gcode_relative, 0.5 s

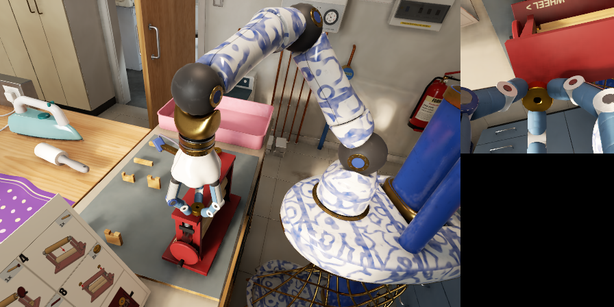R 468 146 212, 0 -1 -100, -91 -42 0, 21, tips 0 -18 146, 15 10 146, -18 10 146. Base. Camera 454 512 621, -9 -80 -60, -100 6 8

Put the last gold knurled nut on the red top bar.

G91 G1 X-1.3 Y0.7 Z-8.2 A0.0 B0.1 C-11.0 S5.9
M100 (thumb) 0.0 1.1 -0.7
M100 (index) -1.7 -1.2 -0.9
M100 (middle) 2.0 -1.3 -2.0
